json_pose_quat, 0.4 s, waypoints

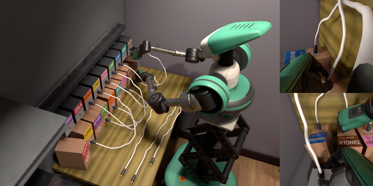R 695 -152 265, 86 -49 -14, -5 19 -98, 16, tips 15 25 124, 15 69 125, 6 44 74, -10 40 66, -21 39 60. L 643 -81 57, 72 20 -67, -19 98 9, 0, tips 15 -35 125, 16 -57 126, 6 -43 74, -10 -40 66, -21 -39 60. Base. Camera -153 1120 1264, 39 -62 -68, -85 -53 0
{"right": {"position": [0.695, -0.152, 0.265], "rotation": [0.369, -0.329, 0.679, -0.543], "gripper": 0.016, "thumb": [0.015, 0.025, 0.124], "index": [0.015, 0.069, 0.125], "middle": [0.006, 0.044, 0.074], "ring": [-0.010, 0.040, 0.066], "little": [-0.021, 0.039, 0.060]}, "left": {"position": [0.643, -0.081, 0.057], "rotation": [0.400, -0.070, 0.910, 0.078], "gripper": 0.000, "thumb": [0.015, -0.035, 0.125], "index": [0.016, -0.057, 0.126], "middle": [0.006, -0.043, 0.074], "ring": [-0.010, -0.040, 0.066], "little": [-0.021, -0.039, 0.060]}, "base": [0.000, 0.000, 0.000]}

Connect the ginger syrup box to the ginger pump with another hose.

{"right": {"position": [0.695, -0.152, 0.266], "gripper": 0.015, "thumb": [0.015, 0.026, 0.124], "index": [0.015, 0.068, 0.125], "little": [-0.021, 0.039, 0.059]}, "left": {"position": [0.648, -0.078, 0.057], "rotation": [0.401, -0.069, 0.910, 0.081], "thumb": [0.017, -0.056, 0.116], "index": [0.020, -0.036, 0.117], "middle": [0.007, -0.043, 0.068], "ring": [-0.010, -0.040, 0.060], "little": [-0.020, -0.040, 0.055]}}
